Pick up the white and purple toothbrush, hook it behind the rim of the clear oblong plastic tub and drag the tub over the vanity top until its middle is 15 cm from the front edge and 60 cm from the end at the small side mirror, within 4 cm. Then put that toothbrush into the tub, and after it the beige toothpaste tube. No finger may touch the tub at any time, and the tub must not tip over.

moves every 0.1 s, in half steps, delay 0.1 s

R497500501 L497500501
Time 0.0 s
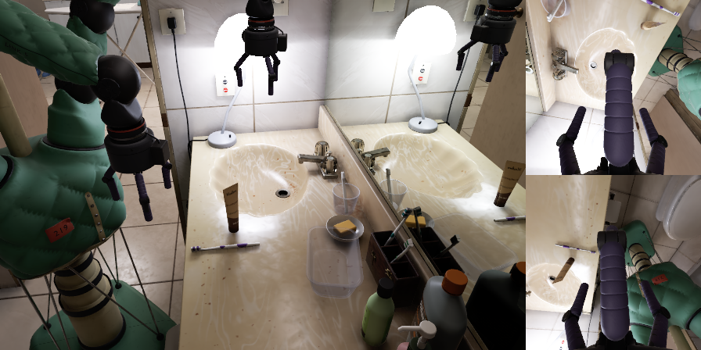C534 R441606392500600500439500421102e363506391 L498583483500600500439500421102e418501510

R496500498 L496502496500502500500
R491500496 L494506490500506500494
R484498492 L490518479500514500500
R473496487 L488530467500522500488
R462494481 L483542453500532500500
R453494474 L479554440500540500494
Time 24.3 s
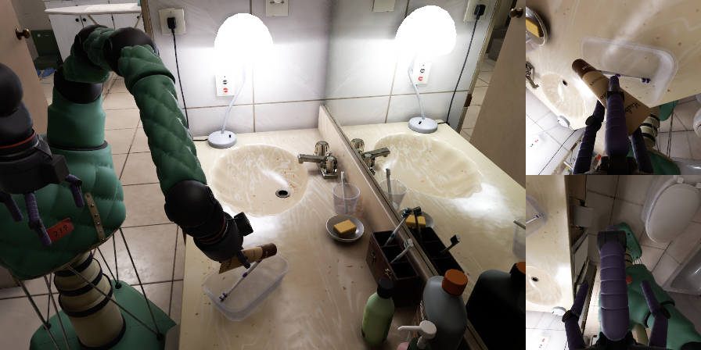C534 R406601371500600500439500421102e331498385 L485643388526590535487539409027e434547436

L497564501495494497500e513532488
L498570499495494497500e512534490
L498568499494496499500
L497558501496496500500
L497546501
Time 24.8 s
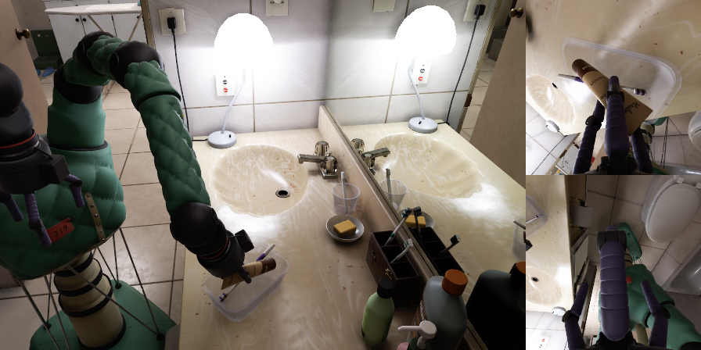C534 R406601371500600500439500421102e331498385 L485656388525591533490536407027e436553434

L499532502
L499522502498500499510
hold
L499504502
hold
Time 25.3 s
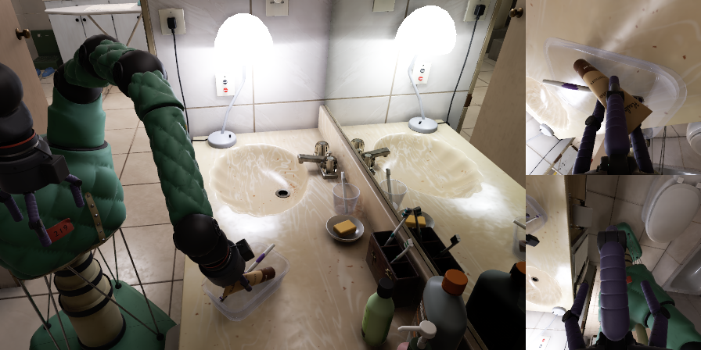C534 R406601371500600500439500421102e331498385 L485661388525591532491535407032e437557433

hold
hold
hold
L498492499
L496482498
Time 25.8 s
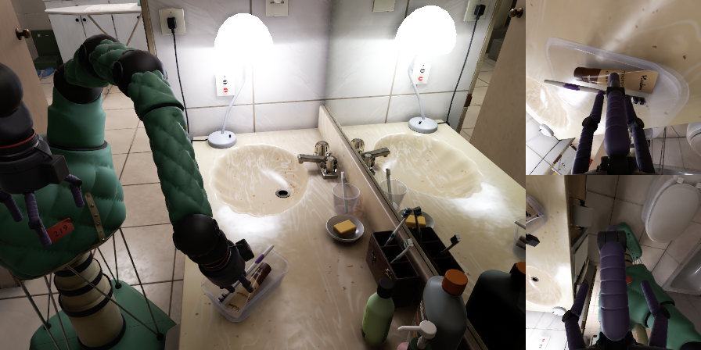C534 R406601371500600500439500421102e331498385 L485661388525591532491535407037e437557433

L494464495
L492446494500500500505
L484430496499500502500
L476416504496500503520
L461406519493500505500
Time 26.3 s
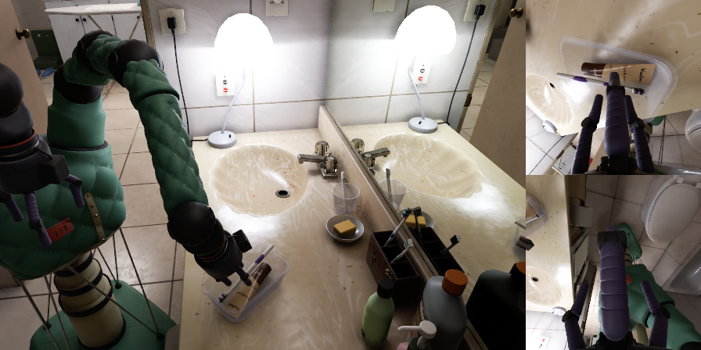C534 R406601371500600500439500421102e331498385 L484653387525591532491535407046e436552434

L451402536491500509522
L438400552487500512500
L432402560487502513526
L431406562487502513500
L435414559487502513516
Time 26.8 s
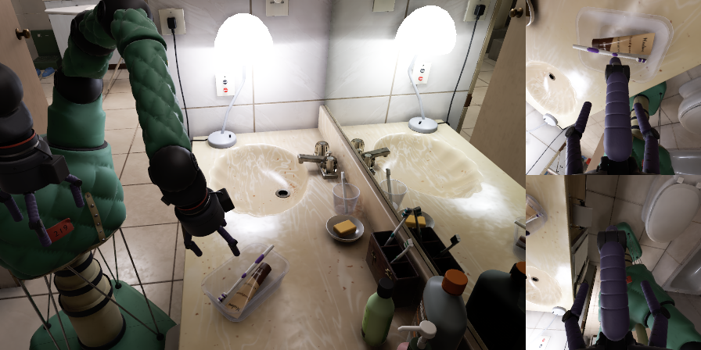C534 R406601371500600500439500421102e331498385 L474633394520595524489527404089e431532446

L444428550489500512500
L454442542490500511505
L467458530494500508500
L476472521
L485484512498500504500
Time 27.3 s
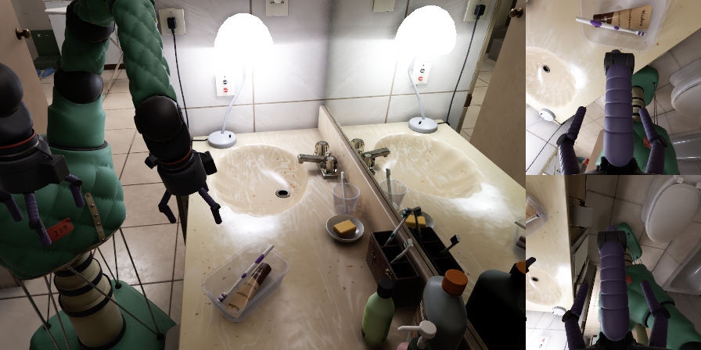C534 R406601371500600500439500421102e331498385 L464620403514598517486519403102e425517460

hold
hold
L499498502
hold
hold
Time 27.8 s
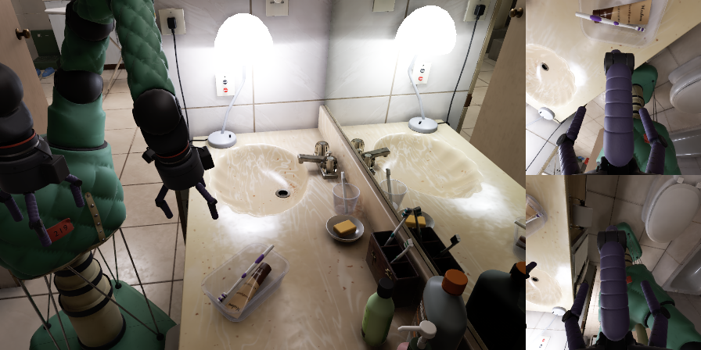C534 R406601371500600500439500421102e331498385 L463619404513598517486518403102e424515463

hold
hold
hold
hold
hold
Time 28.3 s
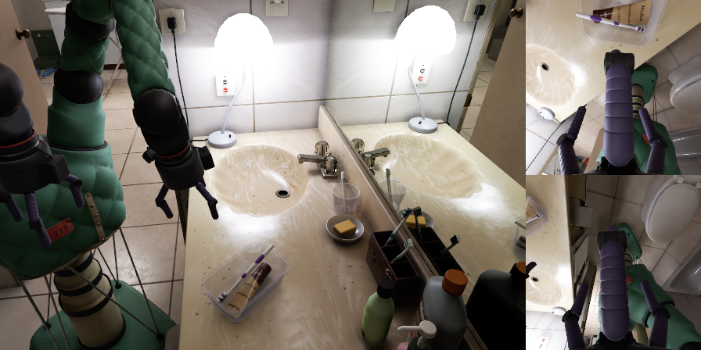C534 R406601371500600500439500421102e331498385 L463619404513598517486518403102e425515463

done
